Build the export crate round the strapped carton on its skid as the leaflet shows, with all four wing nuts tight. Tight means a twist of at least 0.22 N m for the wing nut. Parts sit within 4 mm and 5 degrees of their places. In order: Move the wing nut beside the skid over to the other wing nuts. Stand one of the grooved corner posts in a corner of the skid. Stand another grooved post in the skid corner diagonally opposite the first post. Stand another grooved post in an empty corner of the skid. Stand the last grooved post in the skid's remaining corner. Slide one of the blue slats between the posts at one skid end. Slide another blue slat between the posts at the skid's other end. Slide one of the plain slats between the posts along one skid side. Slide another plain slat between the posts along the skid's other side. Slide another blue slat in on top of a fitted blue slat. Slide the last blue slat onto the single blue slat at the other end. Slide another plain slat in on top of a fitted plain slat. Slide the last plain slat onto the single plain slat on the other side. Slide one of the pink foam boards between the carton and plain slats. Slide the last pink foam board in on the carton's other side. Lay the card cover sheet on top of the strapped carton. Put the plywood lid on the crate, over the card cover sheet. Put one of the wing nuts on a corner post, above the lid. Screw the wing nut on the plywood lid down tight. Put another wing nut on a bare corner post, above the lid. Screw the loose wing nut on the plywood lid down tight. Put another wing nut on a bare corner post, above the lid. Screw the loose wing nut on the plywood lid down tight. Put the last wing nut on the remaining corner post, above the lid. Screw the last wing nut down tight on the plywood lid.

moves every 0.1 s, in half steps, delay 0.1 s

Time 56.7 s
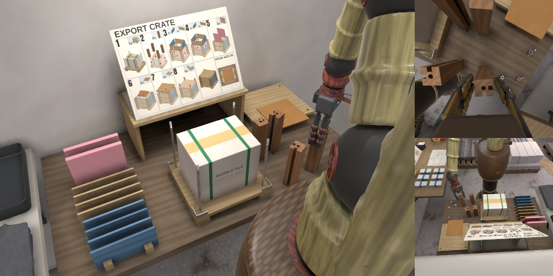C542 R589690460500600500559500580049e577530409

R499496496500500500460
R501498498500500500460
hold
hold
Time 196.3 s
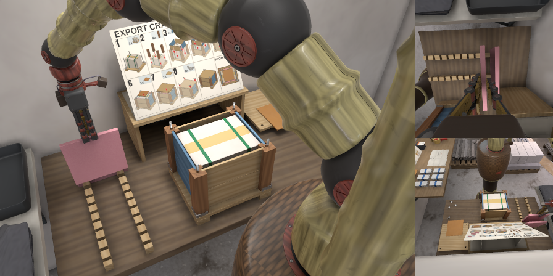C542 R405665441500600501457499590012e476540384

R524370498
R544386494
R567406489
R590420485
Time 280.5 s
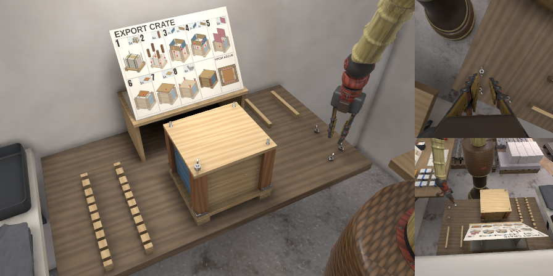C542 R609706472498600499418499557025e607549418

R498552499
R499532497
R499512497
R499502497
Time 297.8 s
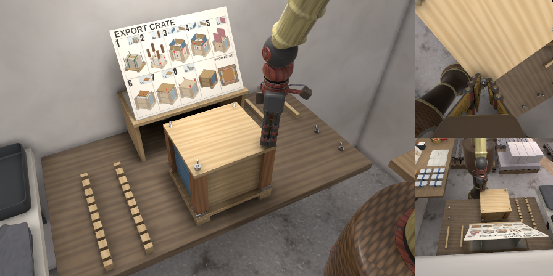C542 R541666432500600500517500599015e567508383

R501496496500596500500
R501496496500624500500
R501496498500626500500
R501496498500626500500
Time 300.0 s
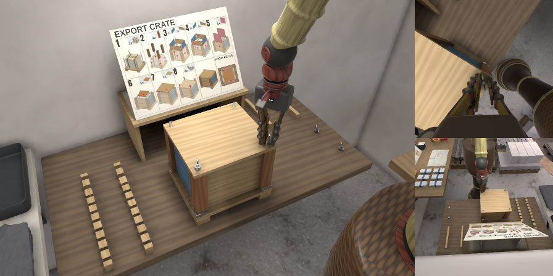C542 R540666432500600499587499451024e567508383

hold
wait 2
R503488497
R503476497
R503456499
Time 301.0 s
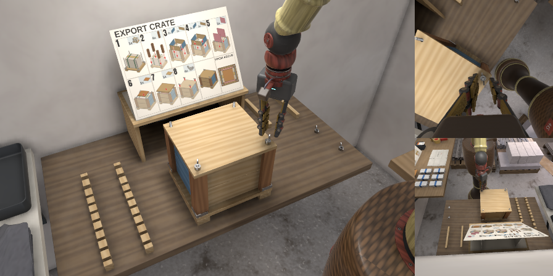C542 R543655433500600500588500452027e572501378

R563496539500490500500
R580528551500488500500
R593552556500486500500
R602572559501486498500
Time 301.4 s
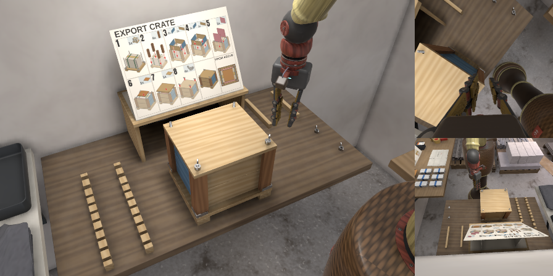C542 R556657442500600499591500458027e579505385

R604576561503484499500
R604578561503484499500
R604578561503484499500
R602578559503484499500
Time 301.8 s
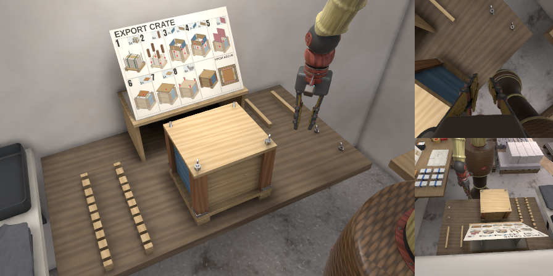C542 R576672455499600499595500468027e588518399

R602578559503484499500
R602578561503486499500
R602578561504486499500
R600578560504484499500
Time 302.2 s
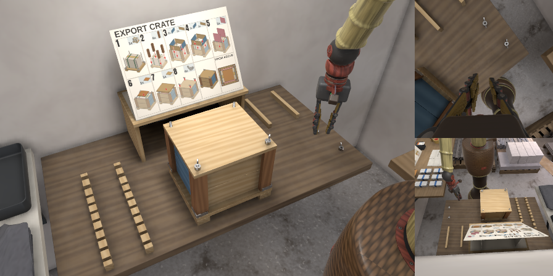C542 R596689468499600499598501478027e600534411

R598578559503484499500
R588578552503486497500
R575574545505490498500
R555562532504492499500
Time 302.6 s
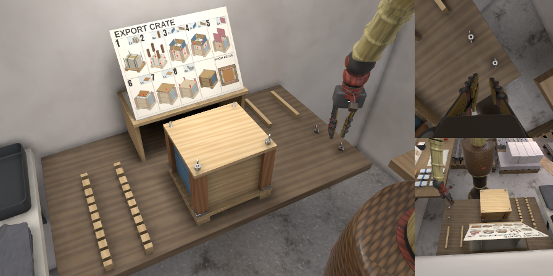C542 R615705480499600499599501488027e611553419

R540548525503494499500
R523534512503496499500
R511524506
R502510501503498499500
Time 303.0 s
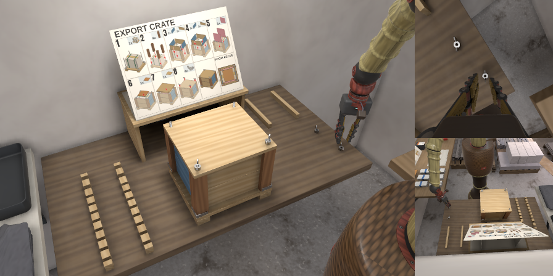C542 R622715485499600500600501491027e615562421

hold
hold
hold
R501496498
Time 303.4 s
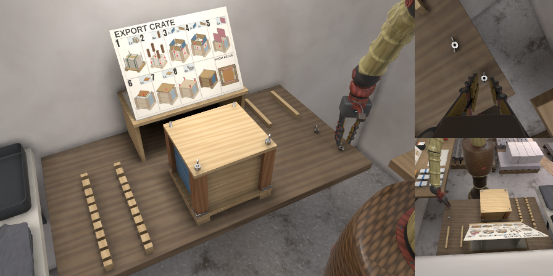C542 R622716485499600501600501492027e615563422

R501498498
R501504498
R499514496
R499526496
R501534496500500500473
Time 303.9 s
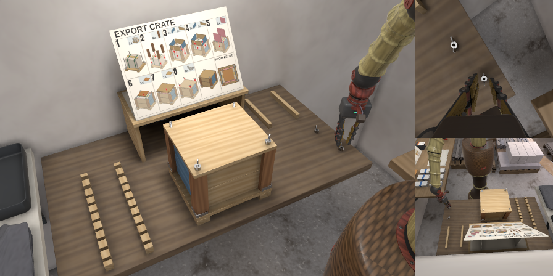C542 R623718485499600501600501492027e615564422

R501530496
R501520498
R499508496
hold
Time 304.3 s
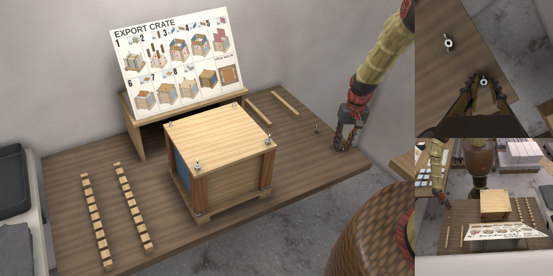C542 R623724485499600500600501492023e615570423

R499496497
hold
hold
R501496498
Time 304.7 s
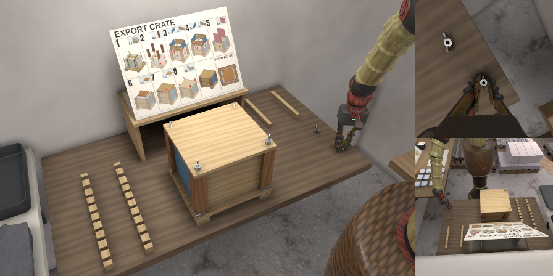C542 R623725485499600500600501492016e615571423

hold
hold
R497488497500498500500
R492478497500492500500
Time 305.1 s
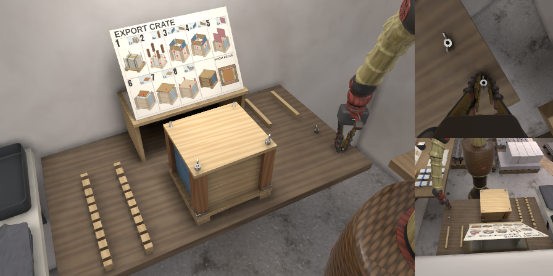C542 R623725485499600500600501492015e615571423

R482462498500480500500
R470450496500468500500
R453436494501450498500
R441424494501436498500
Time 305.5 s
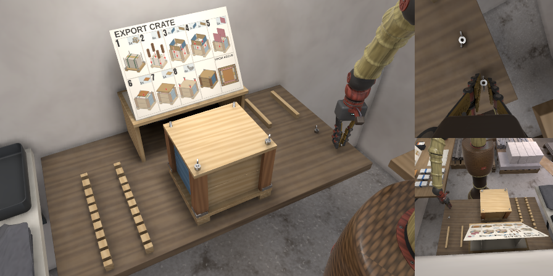C542 R617716484499600501599500514015e611562422

R425416495500420500500
R415412494498410499500
R409412494498404499500
R407412493498402499500
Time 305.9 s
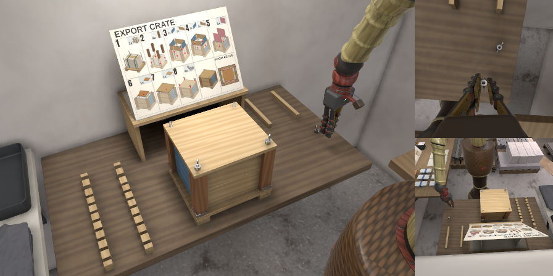C542 R601699484500600501574499567016e601547418

R407412493498400499500
R409410494498400499500
R407414493497400501500
R405418493497400501500
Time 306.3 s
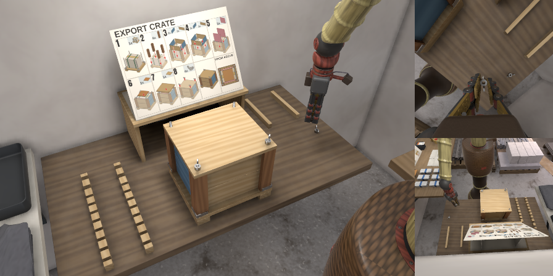C542 R585685483501600501522499598016e593537414

R401426493499400502500
R396430494500402500500
R393438492500402500500
R388444493500402500500
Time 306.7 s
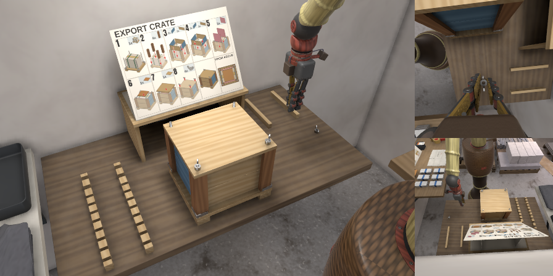C542 R562669481501600501447500585016e580526407

R386452492497400501500
R384454494497402501500
R384458494499402502500
R388464493501406503500
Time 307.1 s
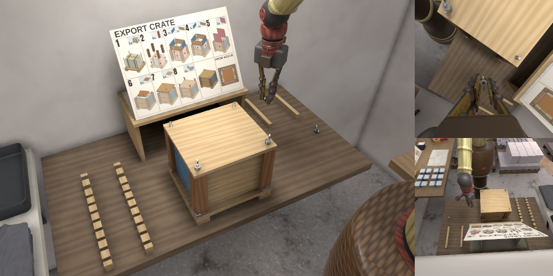C542 R541661480501600500408501540015e571525405

R401476491499416502500
R418488493500430500500
R439500494500446500500
R455506495501460503500
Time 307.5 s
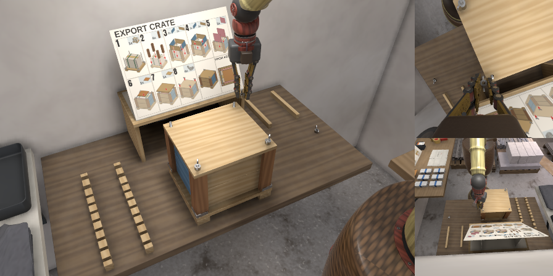C542 R522658479501600500401501486016e561526403

R476510496501478503500
R490510499501490503500
hold
hold
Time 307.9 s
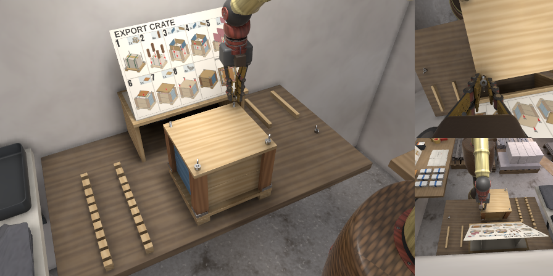C542 R518660479500600500404500471016e558529403

R501496496
hold
hold
hold
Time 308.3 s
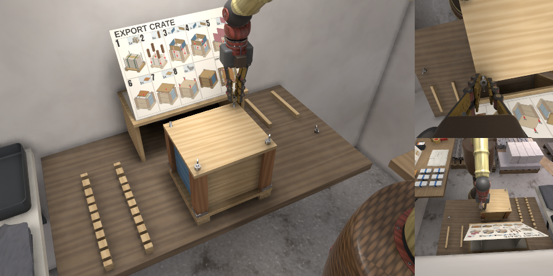C542 R518661479500600500404500471016e558529403

hold
R501496498
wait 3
R499498496499500497500
R499504496
R499506497
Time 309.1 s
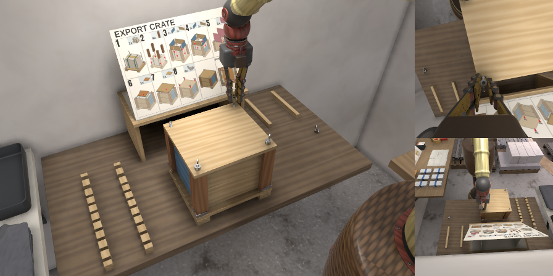C542 R518661479500600500404500471016e557529403

R501506498
R501502498
R501504496
R501506496
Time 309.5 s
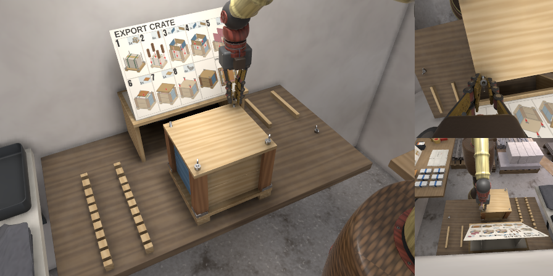C542 R517663479501600500404501471016e557531404

R501508496
R501512498
R501508498
R501506498
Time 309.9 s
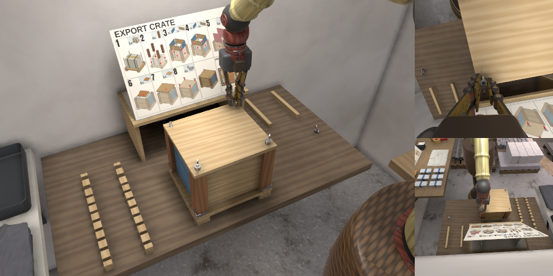C542 R517665479501600499404501471015e557532404

hold
hold
R501500498500546500500
R501500498500594500500
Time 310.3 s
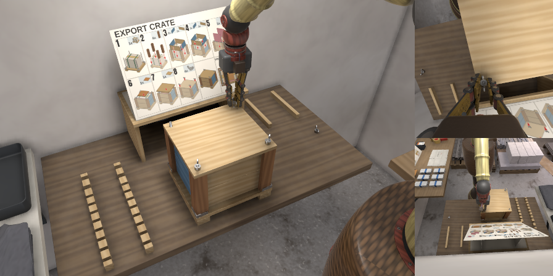C542 R517665479501600499404501473015e556533405

R501500498502620501500
R501500498502622501500
R501500498501622498500
R501500498500622500500
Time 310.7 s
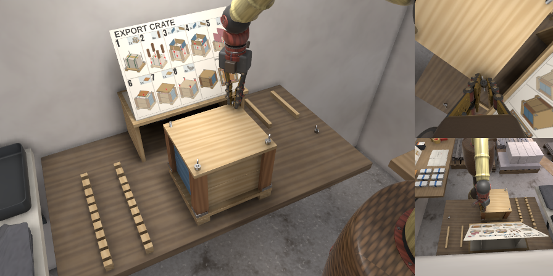C542 R517665479501600500419501559015e556533405

R501500498500622500500
R501500496502622501500
R501500498500622500500
R501500498500614500510
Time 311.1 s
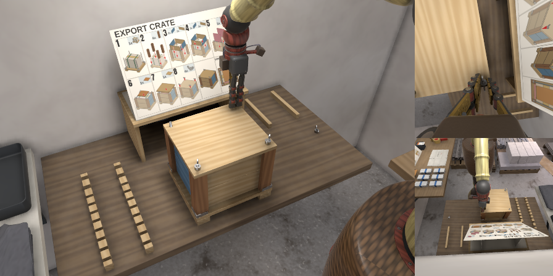C542 R517666479500600500490500599015e557533405

R499500497500576500500
hold
R499498497500506500500
hold
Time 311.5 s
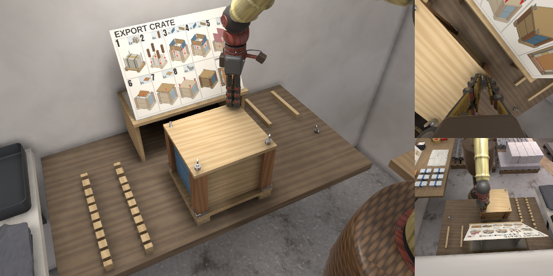C542 R517666479500600499523501597021e556533405

R501496496
hold
hold
hold
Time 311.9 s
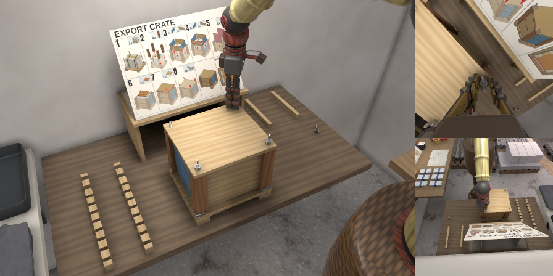C542 R517666479500600499523501597025e556533405

hold
R480486502
R459478507500500500474
R448478509
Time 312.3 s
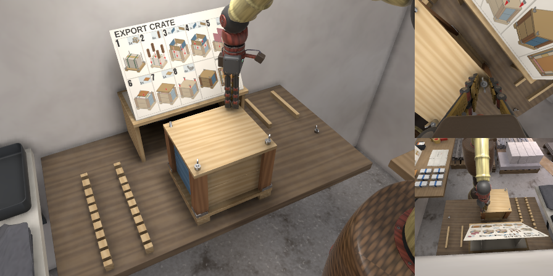C542 R514664480500600499523501597025e555533405

R453490507
R476494509
R500494513
R534494524
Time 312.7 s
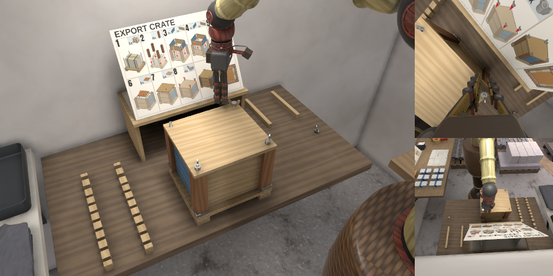C542 R508663482501600499523501597014e552536405

R559496531
R581496516
R587498488
R573498453
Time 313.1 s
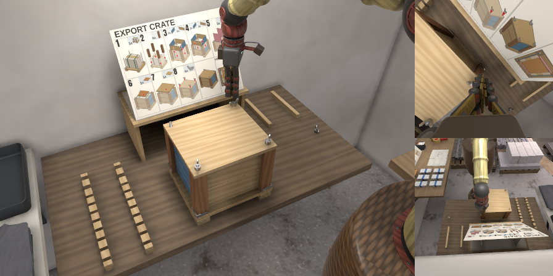C542 R521663485500600499523501597000e559534407

R542494434
R495494430501500498500
R456498443
R425500472
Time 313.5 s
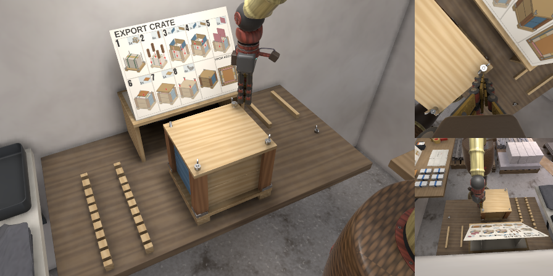C542 R523663474500600500523500597000e560526401

R413498506
R427498538
R453502556
R497498563
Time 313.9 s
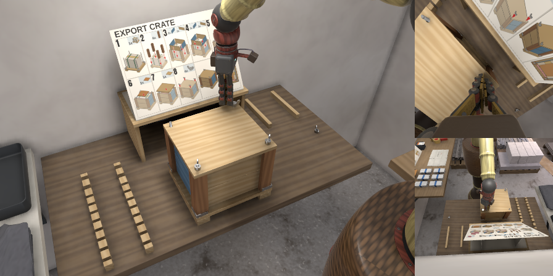C542 R509664479502600499523501597000e552535404

R538494555
R573494527
R590496497
R581496462
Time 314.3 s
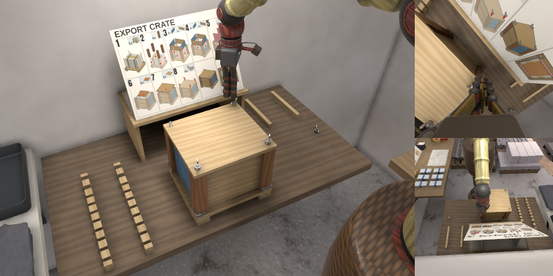C542 R520664486501600499523501597000e558535407

R554494441
R511496432
R470500434
R433500460
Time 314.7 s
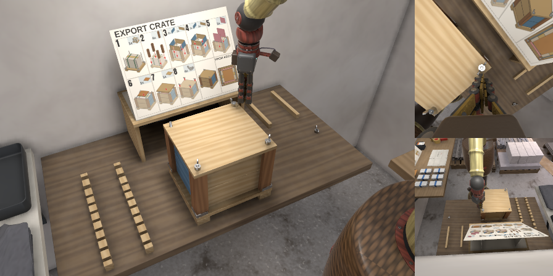C542 R524663475500600500523500597000e560527402

R416498492
R420496529
R442498552
R484498564
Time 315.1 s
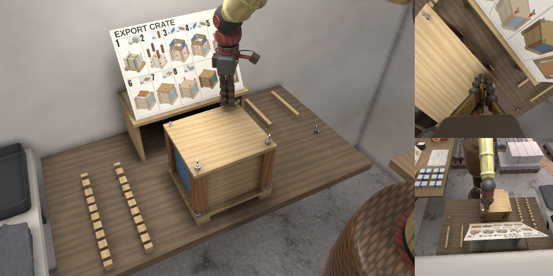C542 R509664478501600499523500597000e552534404

R523496561
R563496537
R585494511
R586496473
